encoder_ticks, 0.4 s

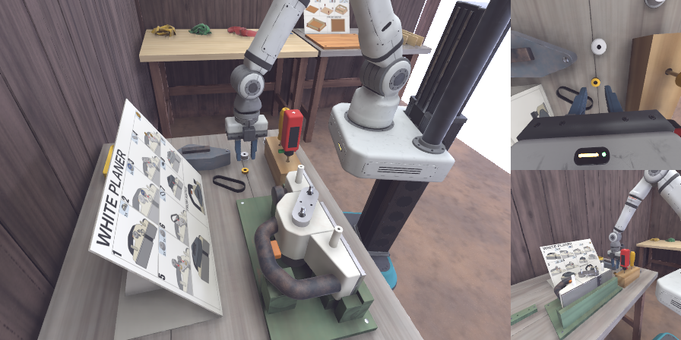R joints -25 31 119 1 30 -81, 471 193 54, 0 1 -100, -97 -26 0, 33. Torso joints 519. Base. Camera 444 856 537, 0 -78 -63, -100 -3 4
1764,2400,3405,2057,2388,1128,33,519,0,0,2048

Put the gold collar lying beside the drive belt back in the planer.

1763,2457,3404,2058,2332,1129,33,519,0,0,2048
